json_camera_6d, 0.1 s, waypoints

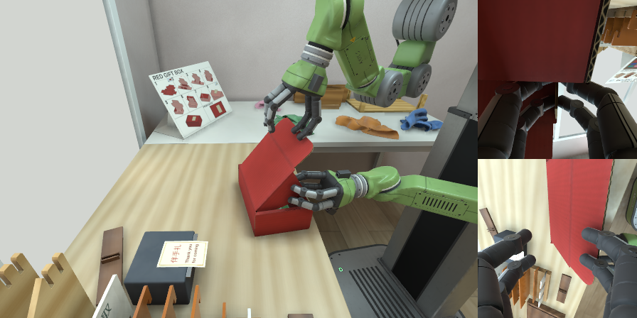R 107 -73 565, -32 84 44, 93 19 31, 58, tips 18 -38 146, 18 37 147, -18 37 147, -18 -37 147. L 130 78 570, -97 6 -22, 22 53 -82, 0, tips 18 6 147, 18 -8 147, -18 -7 147, -18 6 146. Base. Camera 1258, -1 -86 -51
{"right": {"position": [0.107, -0.073, 0.565], "rotation": [-0.173, -0.510, 0.843, 0.933, 0.190, 0.306], "gripper": 0.058, "thumb": [0.018, -0.038, 0.146], "index": [0.018, 0.037, 0.147], "middle": [-0.018, 0.037, 0.147], "ring": [-0.018, -0.037, 0.147]}, "left": {"position": [0.130, 0.078, 0.570], "rotation": [-0.068, 0.846, 0.528, 0.216, 0.529, -0.820], "gripper": 0.000, "thumb": [0.018, 0.006, 0.147], "index": [0.018, -0.008, 0.147], "middle": [-0.018, -0.007, 0.147], "ring": [-0.018, 0.006, 0.146]}, "base": [0.000, 0.000, 0.000]}

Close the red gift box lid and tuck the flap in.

{"right": {"position": [0.126, -0.046, 0.586], "rotation": [-0.174, -0.507, 0.844, 0.912, 0.240, 0.332], "gripper": 0.059, "thumb": [0.018, -0.038, 0.146], "index": [0.018, 0.037, 0.147], "middle": [-0.018, 0.037, 0.147], "ring": [-0.018, -0.037, 0.146]}, "left": {"position": [0.130, 0.077, 0.569], "rotation": [-0.070, 0.846, 0.529, 0.216, 0.531, -0.820], "gripper": 0.001, "thumb": [0.017, -0.007, 0.140], "index": [0.019, 0.010, 0.138], "middle": [-0.017, 0.009, 0.139], "ring": [-0.017, -0.007, 0.140]}, "base": [0.001, 0.000, 0.000]}
